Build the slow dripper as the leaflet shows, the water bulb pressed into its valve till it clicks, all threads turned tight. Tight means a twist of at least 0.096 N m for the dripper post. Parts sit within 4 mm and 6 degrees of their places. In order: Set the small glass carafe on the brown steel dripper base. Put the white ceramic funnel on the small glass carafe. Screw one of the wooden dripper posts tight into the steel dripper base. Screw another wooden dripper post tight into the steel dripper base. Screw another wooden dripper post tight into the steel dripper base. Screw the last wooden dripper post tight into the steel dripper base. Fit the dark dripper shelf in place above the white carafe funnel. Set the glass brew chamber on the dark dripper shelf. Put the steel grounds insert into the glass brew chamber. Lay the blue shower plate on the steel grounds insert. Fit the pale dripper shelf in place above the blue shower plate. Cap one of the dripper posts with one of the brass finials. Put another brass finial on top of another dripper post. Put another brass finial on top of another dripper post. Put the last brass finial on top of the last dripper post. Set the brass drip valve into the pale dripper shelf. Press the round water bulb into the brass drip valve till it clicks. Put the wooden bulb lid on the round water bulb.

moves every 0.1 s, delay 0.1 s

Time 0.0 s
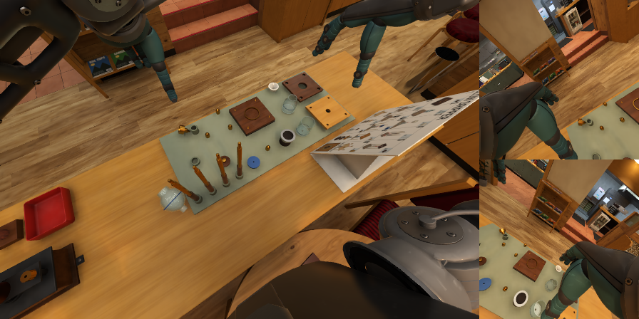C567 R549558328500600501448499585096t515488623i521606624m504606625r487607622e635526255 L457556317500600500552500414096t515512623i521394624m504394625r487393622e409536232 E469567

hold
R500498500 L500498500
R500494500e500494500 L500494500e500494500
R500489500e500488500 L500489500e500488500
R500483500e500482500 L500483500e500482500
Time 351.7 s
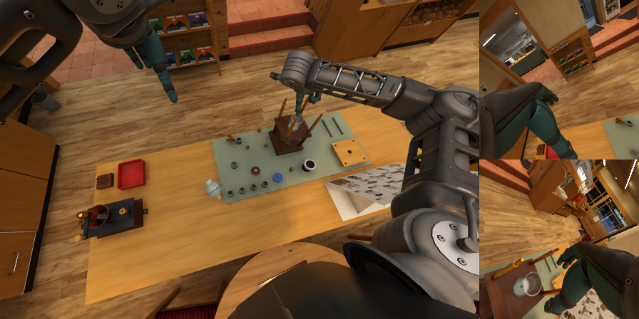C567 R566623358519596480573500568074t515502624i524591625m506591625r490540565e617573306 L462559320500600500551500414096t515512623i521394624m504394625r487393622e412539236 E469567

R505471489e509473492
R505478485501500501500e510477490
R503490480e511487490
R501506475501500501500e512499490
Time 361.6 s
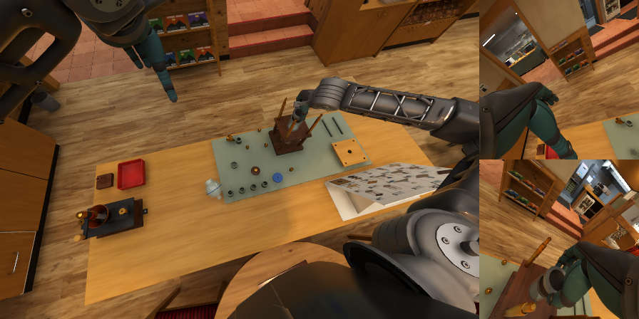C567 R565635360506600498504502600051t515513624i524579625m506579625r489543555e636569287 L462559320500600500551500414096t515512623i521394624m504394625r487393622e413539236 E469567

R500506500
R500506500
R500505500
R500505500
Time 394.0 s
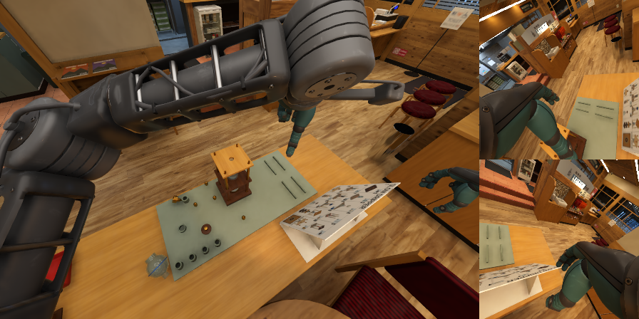C552 R633601297500600501532499595062t515508625i523585626m506585626r490541566e637572186 L531564318500600500478500402096t515512623i523394624m506394625r490459568e438544290 E513552

L491512498500499500500t500488501i501515501m500512500
L483523496500497501500t500486501i500513500m500512500
L475534493500496501500t500487500i500511500m500512500
L470540492500496501500t500487500i500512500m500512500
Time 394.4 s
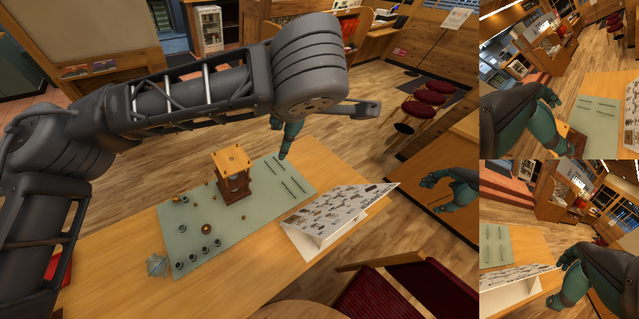C552 R633601297500600501532499595062t515508625i523585626m506585626r490541566e637572186 L526570317500600500481500402076t515499624i524410625m506406625r490460567e434546291 E513552

L467543492500496501500t500487500i500512500m500512500e467518502
L467544492499495501500t500488500i500512500m500512500
L467544493499495501500t500490500i500505500m500512500
L467544494500495501500t500497500i500505500m500505500
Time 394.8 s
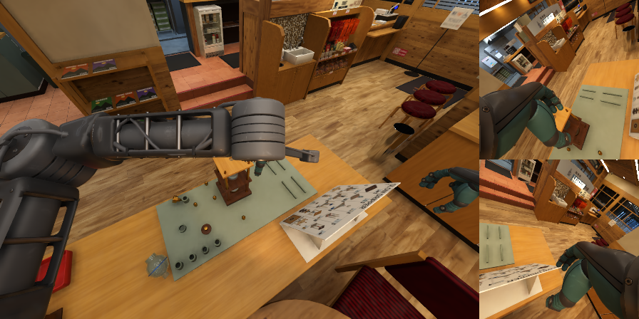C552 R633601297500600501532499595062t515508625i523585626m506585626r490541566e637572186 L512588314499600500488500401046t515484624i524425625m506422625r490460567e420554292 E513552

L467543495500495501500t500498500m500504500
L468544496500495502500t500501500i500501500m501500500e471517494
L468544498500495502500t501487498i499506499m500507498r500500498
L468544500500495501500t500499500i500501500m500501500r500500499
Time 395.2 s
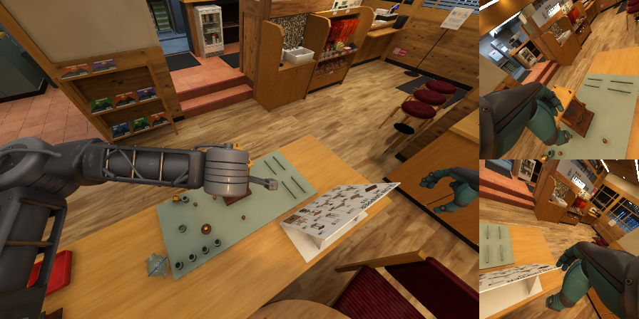C552 R633601297500600501532499595062t515508625i523585626m506585626r490541566e637572186 L498607312497600500495500400039t515481624i524428625m506427625r490460566e408563291 E513552

L468544501499495501500t501485497i499508499m500508498r500500498
L468544503499495501500t499504501i500497501m500498501r500500501
L468544504500495501500e476516487
L468545506500496501500e477515486
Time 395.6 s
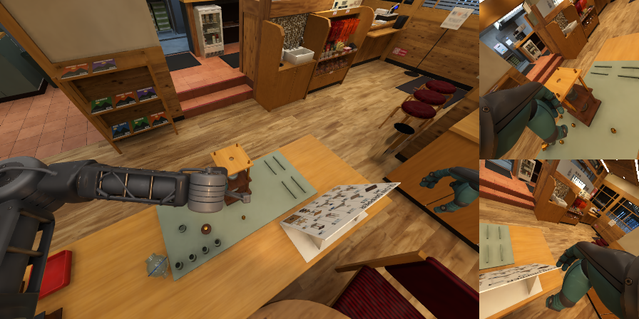C552 R633600297500600501532499595062t515508625i523585626m506585626r490541566e637572186 L484626313496600499503499400027t515473624i523431625m506431625r490460565e396572286 E513552

L469544507500496501500t500503500e479516486
L469545508500495502500e481516487
L469544510500495502500e485514488
L470544512500495501500e486513488
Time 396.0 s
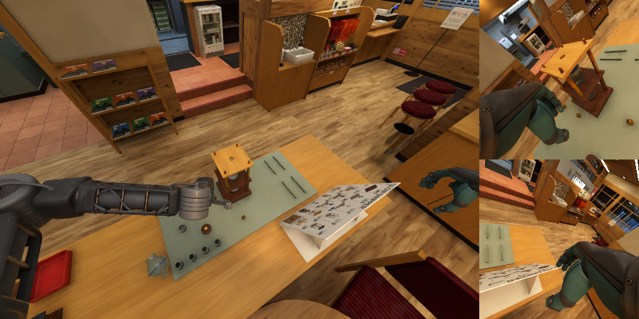C552 R633601297500600501532499595062t515508625i523585626m506585626r490541566e637572186 L471645316494600498509499400035t515478624i523428626m506428625r490460566e387578280 E513552

L470544513501495501500e488513489
L470543514501495501500e490512490
L470543515500495501500e493512492
L470543516500495501500e494511493
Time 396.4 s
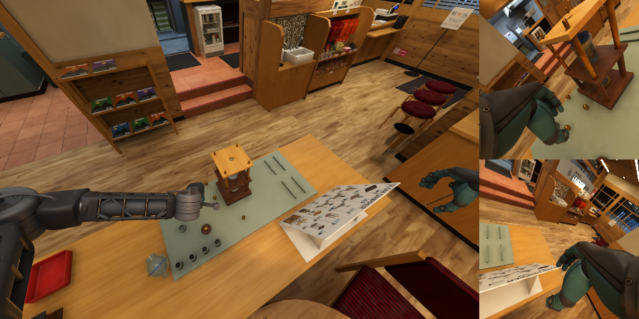C552 R633601297500600501532499595062t515508625i523585626m506585626r490541566e637572186 L458664321493600498516500401035t515478624i523428626m506428625r490460566e382584276 E513552

L470543516500495501500e497511495
L473540516501496501500
L478533513501497500500
L484524509500498500500
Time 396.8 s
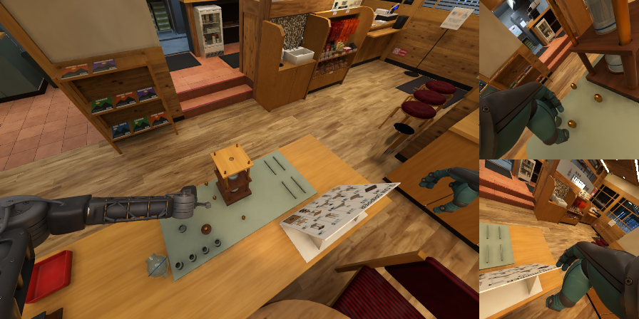C551 R632600299500600501532499595062t515508625i523585626m506585626r490541566e635572188 L445681330491600498523500403035t515478624i523428626m506428625r490460566e380588276 E513552

L491512504
hold
L500500500
hold
L500500500500499500500
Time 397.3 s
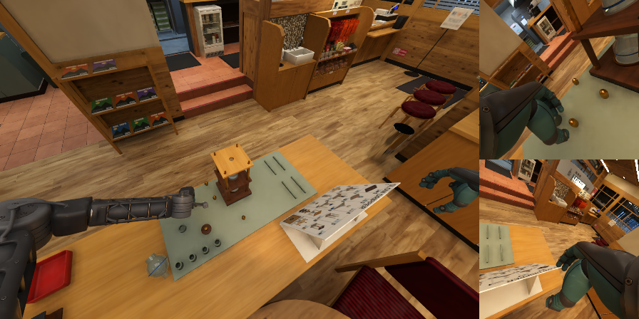C551 R632600299500600501532499595062t515508625i523585626m506585626r490541566e635571188 L441685332491600498524500403035t515478624i523428626m506428625r490460566e380590275 E513552

hold
hold
L503507502
L505514504
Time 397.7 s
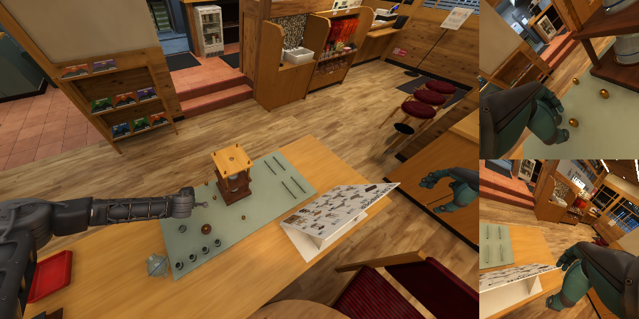C551 R632600299500600501532499595062t515508625i523585626m506585626r490541566e635571188 L441685332491600498525500403035t515478624i523428626m506428625r490460566e380591276 E513552

L505518503
L503519503
L501519502e509506505
L501516501
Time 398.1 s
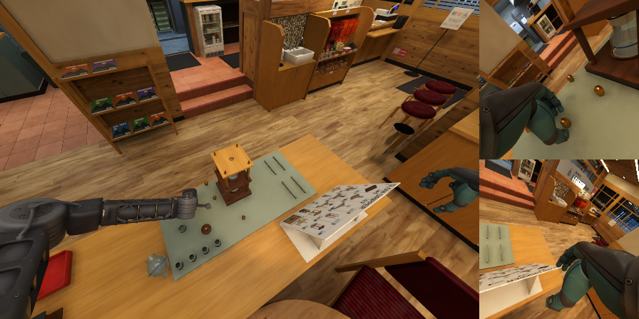C551 R632600299500600501532499595062t515508625i523585626m506585626r490541566e635571188 L443693333491600497525499403035t515478624i523428626m506428625r490460566e384594277 E513552

L500509500
hold
L500500500
hold
Lt500495500i500507499m500505500
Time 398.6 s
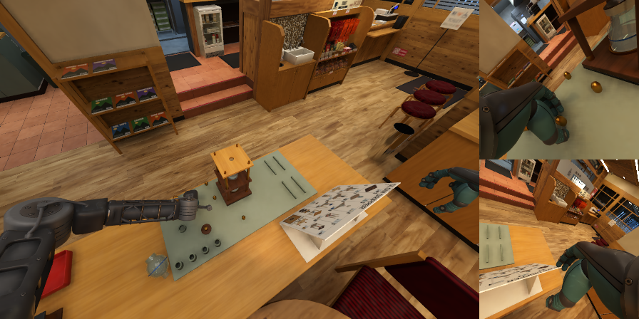C552 R633601297500600501532499595062t515508625i523585626m506585626r490541566e637572186 L445697331491600498525500403035t515478624i523428626m506428625r490460566e387597276 E513552

hold
Lt500495500i500506500m500505500
Lt500496500i500504500m500505500
Lt500496500i500504500m500505500
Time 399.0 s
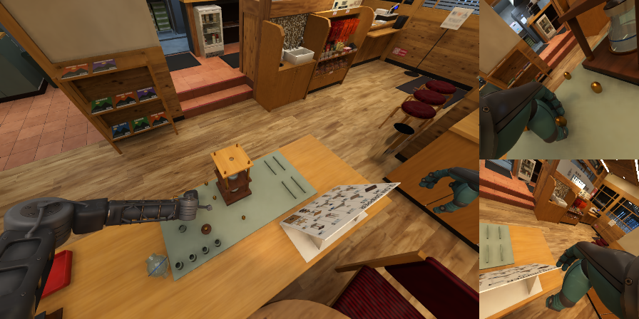C552 R633601297500600501532499595062t515508625i523585626m506585626r490541566e637572186 L445697331491600498525500403024t515473624i523435625m506434625r490460566e387597276 E513552

Lt500496500i500505500m500505500
Lt500496500i500505500m500505500
Lt500496500i500505500m500505500
Lt500496500i500505500m500505500
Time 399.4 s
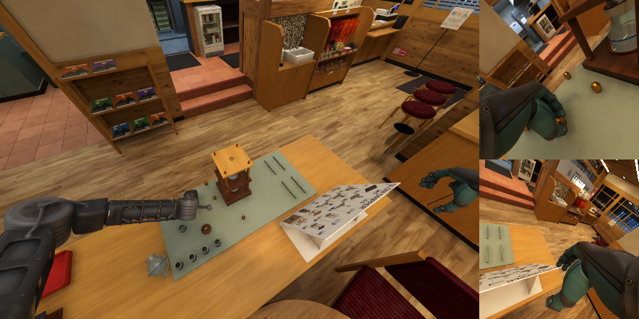C552 R633601297500600501532499595062t515508625i523585626m506585626r490541566e637572186 L445697331491600498525500403014t515469624i523440626m506440626r490460566e387597276 E513552

Lt500499500i500501500m500501500
Lt500494498i500502499m500502498r500500499
Lt501489496i499504498m500505497r500500497
Lt501486496i499505498m500506497
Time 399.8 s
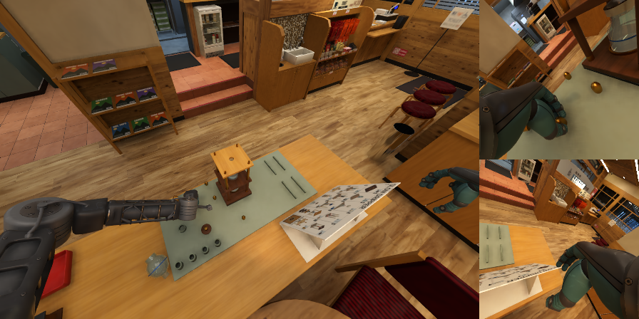C552 R633601297500600501532499595062t515508625i523585626m506585626r490541566e637572186 L445697331491600497525500403012t515468624i524442626m506441626r490460566e387596276 E513552

Lt501488496i499505498m500507497r500500497
L500498500t501490497r500500497
L500486500t500492498i499503499m500506498
L500471501r500500497
